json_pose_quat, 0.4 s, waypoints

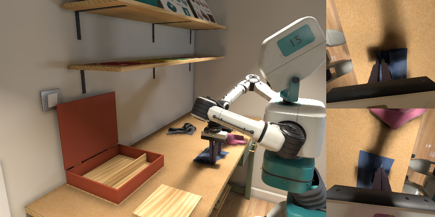R 393 -138 29, 0 0 -100, -100 -1 0, 1. L 389 -20 13, -1 0 -100, 100 1 -1, 7. Base. Camera 30 1109 596, 49 -83 -25, -86 -51 -1
{"right": {"position": [0.393, -0.138, 0.029], "rotation": [0.000, -0.710, 0.704, 0.000], "gripper": 0.001}, "left": {"position": [0.389, -0.020, 0.013], "rotation": [0.002, -0.702, -0.712, 0.002], "gripper": 0.007}, "base": [0.000, 0.000, 0.000]}

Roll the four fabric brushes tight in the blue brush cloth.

{"right": {"position": [0.417, -0.139, 0.050], "rotation": [0.014, -0.710, 0.704, 0.011], "gripper": 0.000}, "left": {"position": [0.390, -0.019, 0.010], "rotation": [0.001, -0.702, -0.712, 0.000]}}
